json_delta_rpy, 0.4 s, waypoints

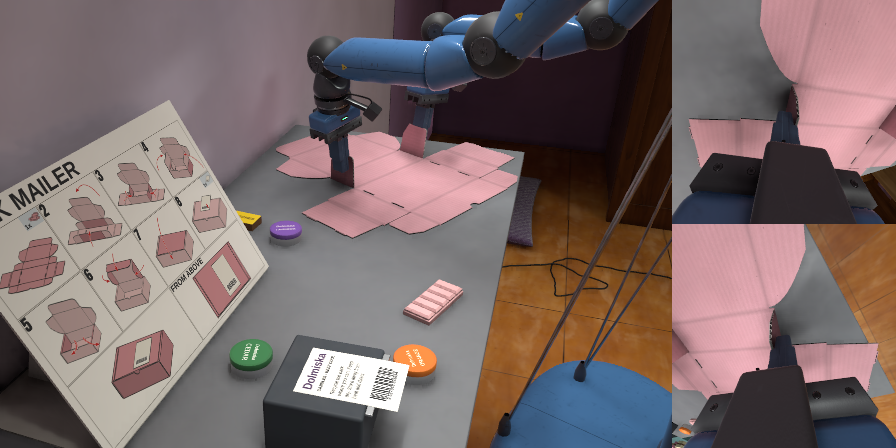R 572 -50 49, 3 17 -99, -15 -97 -17, 0. L 608 197 50, -2 -16 -99, -14 -98 16, 0. Base. Camera -116 1183 575, 53 -71 -47, -80 -60 1

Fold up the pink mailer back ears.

{"right": {"position": {"x": 7.4, "y": 48.2, "z": -18.3}, "rotation": {"roll": 0.2, "pitch": 0.2, "yaw": 0.1}}, "left": {"position": {"x": -6.7, "y": -49.3, "z": -17.6}, "rotation": {"roll": -0.4, "pitch": 0.3, "yaw": -0.1}}}
